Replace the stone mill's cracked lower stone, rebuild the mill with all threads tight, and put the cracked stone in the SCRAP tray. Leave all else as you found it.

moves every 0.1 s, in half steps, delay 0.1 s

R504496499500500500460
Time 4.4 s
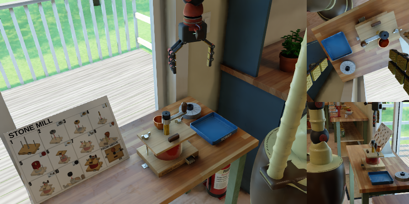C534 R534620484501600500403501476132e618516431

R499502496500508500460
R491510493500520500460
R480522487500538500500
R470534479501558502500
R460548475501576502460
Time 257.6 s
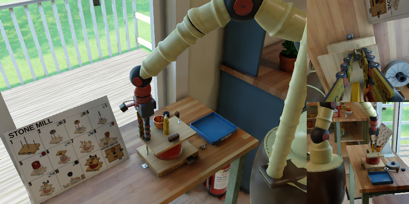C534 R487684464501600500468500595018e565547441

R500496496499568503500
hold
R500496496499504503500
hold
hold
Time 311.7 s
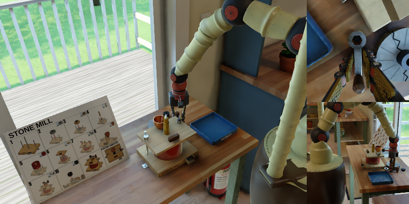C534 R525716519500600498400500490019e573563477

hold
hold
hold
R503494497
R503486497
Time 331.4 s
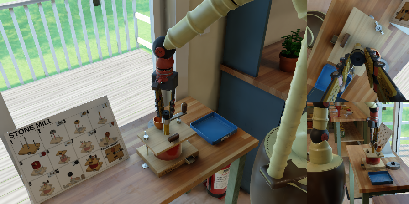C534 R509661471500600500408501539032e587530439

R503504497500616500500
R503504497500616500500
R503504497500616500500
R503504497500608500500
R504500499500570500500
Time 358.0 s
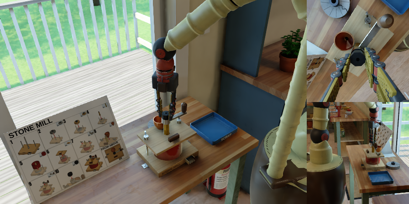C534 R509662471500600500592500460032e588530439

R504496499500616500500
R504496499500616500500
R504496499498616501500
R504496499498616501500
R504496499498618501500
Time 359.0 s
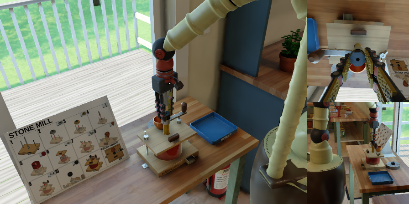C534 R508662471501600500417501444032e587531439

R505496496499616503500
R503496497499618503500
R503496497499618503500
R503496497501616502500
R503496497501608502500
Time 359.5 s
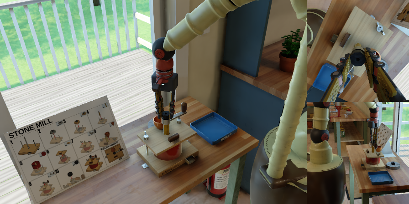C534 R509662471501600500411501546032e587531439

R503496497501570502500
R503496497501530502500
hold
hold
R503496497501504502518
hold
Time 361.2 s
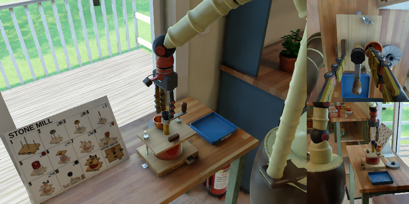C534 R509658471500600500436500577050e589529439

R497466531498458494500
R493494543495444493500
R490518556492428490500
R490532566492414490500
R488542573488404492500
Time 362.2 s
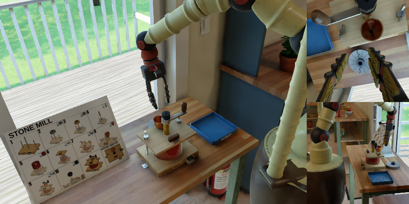C534 R503669501518598492411513455050e569547460

R494598556482426498500
R494590545485438500500
R496576534489454500500
R497562520494468502500
R499542509497484503500
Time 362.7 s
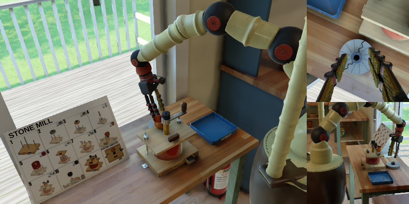C534 R501692515527596488453503412050e556570473

R503526501501494502500
hold
hold
R502496499
hold
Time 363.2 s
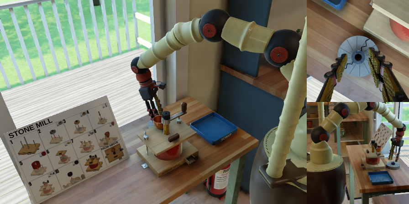C534 R500701517527596489463500407050e554575475

hold
hold
R501510497
R499524498
R502530499
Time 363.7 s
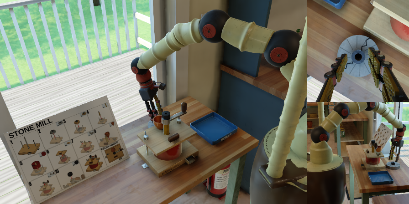C534 R500702517527596490462501407050e554576475

R502522499
R502510499
hold
hold
hold
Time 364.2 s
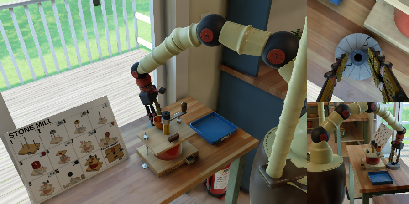C534 R500707517527596490462501407050e553580476

R503494497498500501500
R503494497498500501472
hold
R502496499
hold
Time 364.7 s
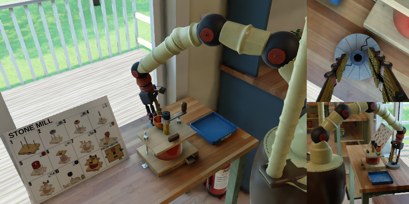C534 R500707517527596489462500407050e553579476

hold
hold
hold
hold
hold
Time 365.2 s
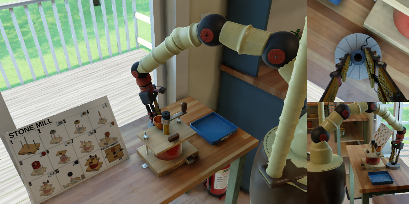C534 R500707517527596489462500407035e553579476

hold
R503494497
R503486497
R504472499
R506442500
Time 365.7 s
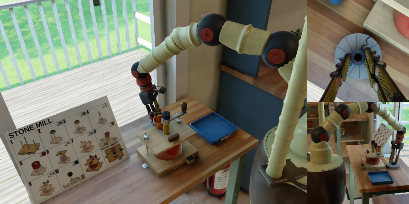C534 R500707517527596489462500407034e553579476

R511410500
R523380498
R535366495
R545364495
R554372496
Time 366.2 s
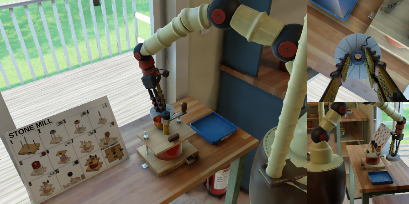C534 R505682516526596489462500407034e561563472

R565396496
R575422494
R590460493
R598488492
R601520490
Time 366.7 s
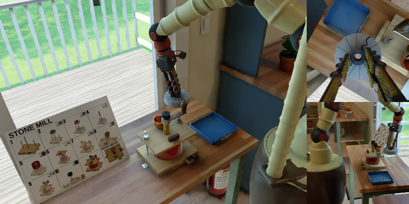C534 R525664515526596489462500407034e577544466

R600542491
R601558490
R603564489
R604566491
R598564492
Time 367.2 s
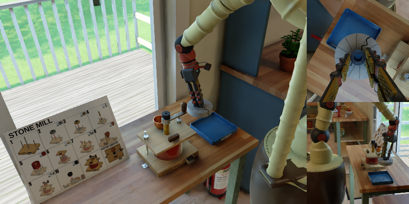C534 R549677513526596489462499407034e587540466

R576560492
R553552492
R528538495
R512524497
R504506499
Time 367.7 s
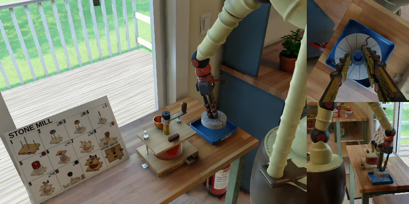C534 R566695511527596489462499407034e590544471

R504496499
hold
R502492499
hold
hold
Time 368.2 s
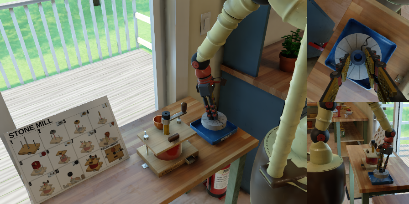C534 R567696511527596489462499407034e590545472

hold
R500492500
hold
hold
hold
R503500490
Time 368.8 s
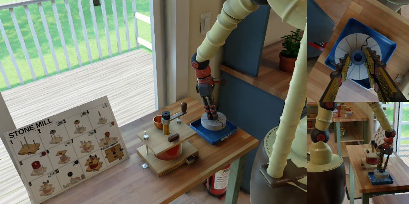C534 R566696512527596489462499407034e590546472

R505512485499498498500
R506524487
R500528496
R499524498
R501516497
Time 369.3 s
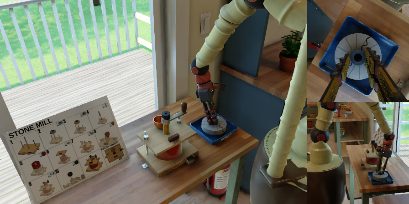C534 R567703510528595488463499407034e587549473

R503506497
R503506497500500500515
R504502499
hold
hold
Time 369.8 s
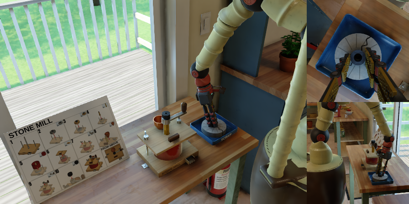C534 R567706509528595489463499407034e586551475

hold
hold
hold
hold
hold
hold
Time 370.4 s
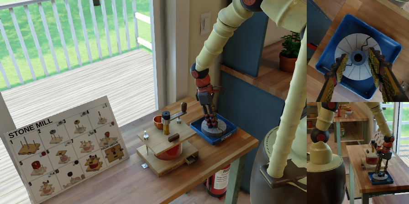C534 R567706510528595488463499407050e586552475

R502482499
R501460497501500502540
R501430497504500511500
R501406497507500519500
R502384499511500523500
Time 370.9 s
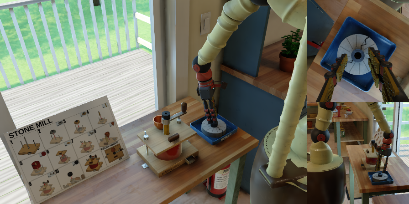C534 R566699509525596490463499407050e590546471

R502378499510500526500
R501390502510500524500
R501412502507500519500
R498440501504500511500
R498460501501500508500
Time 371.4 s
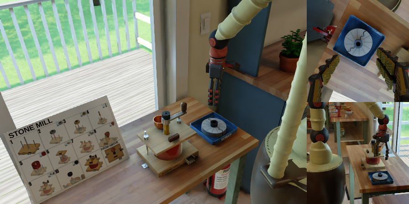C534 R566670510502600500464501407090e610527453

R502480499
hold
hold
hold
hold
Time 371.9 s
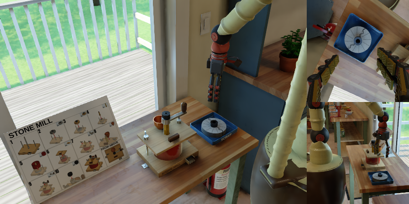C534 R566666510500600500464500407090e613525449

hold
hold
R504496499
hold
hold
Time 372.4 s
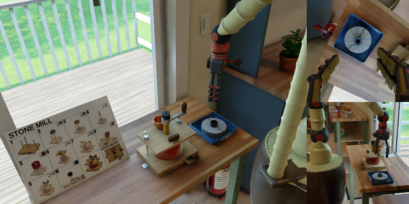C534 R566666510500600500464500407090e613525449

hold
hold
hold
hold
hold
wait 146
done
